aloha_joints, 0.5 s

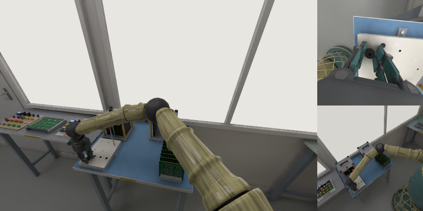R joints 97 -5 67 72 105 70 21, 747 287 897, 0 0 -100, 79 -61 -1, 28. Torso joints 680. Base. Camera 138 -24 1555, 85 -23 -48, -26 -97 0
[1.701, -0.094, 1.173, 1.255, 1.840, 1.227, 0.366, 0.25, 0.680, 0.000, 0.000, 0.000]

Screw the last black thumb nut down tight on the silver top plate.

[1.700, -0.094, 1.173, 1.255, 1.840, 1.227, 0.366, 0.00, 0.680, 0.000, 0.000, 0.000]
